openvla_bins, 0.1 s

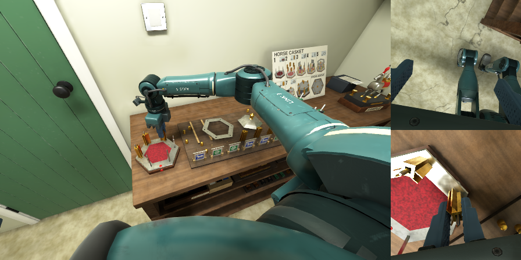R -140 12 597, 0 72 69, 18 -68 71, 16. L -364 164 193, -1 72 69, 87 -33 36, 110. Base. Head -29 43. Camera 485, 0 -73 -69

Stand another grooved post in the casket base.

128 128 128 128 128 128 71 128 128 128 128 128 128 255 128 128 128 128 128
